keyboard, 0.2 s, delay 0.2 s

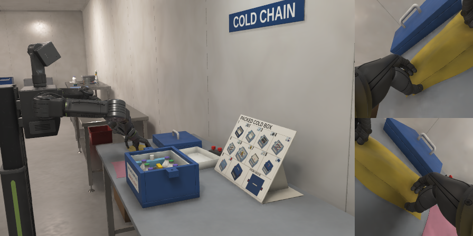R -222 549 1881, 4 100 3, 86 -5 51, 34, tips 13 16 105, 18 62 105, 3 63 105, -10 63 102, -23 65 92. L -309 549 2036, 5 100 2, -86 5 -51, 34, tips 13 -17 104, 18 -63 105, 3 -63 105, -11 -63 102, -23 -65 92. Base. Camera 563, -1 18 98, 100 4 0

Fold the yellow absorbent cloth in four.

R> x5 thumb 0 4 0 index 0 -2 0 middle 0 -2 0 ring 0 -6 0 little 0 -6 0 L> x4 thumb 0 -3 0 index 0 1 0 middle 0 1 0 ring 0 6 0 little 0 6 0
